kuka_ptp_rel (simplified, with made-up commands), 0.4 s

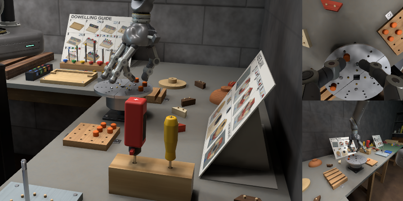R joints -65 39 -44 105 17 60 101, 519 263 170, -1 -3 -100, -37 -93 4, 25, tips 0 -26 175, 30 110 168, 0 22 177, -30 110 168. Torso joints 785. Camera 1241 -630 478, -57 76 -33, 80 61 3

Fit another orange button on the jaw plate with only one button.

PTP_REL {A1 5.01, A2 -2.58, A3 -2.76, A4 7.27, A5 3.59, A6 -4.32, A7 -0.43}
GRIP(24.9)
SET_index({index_x 0.0, index_y 9.6, index_z -7.6})
SET_middle({middle_x 0.0, middle_y 0.2, middle_z 1.0})
SET_ring({ring_x 0.0, ring_y 9.0, ring_z -7.2})
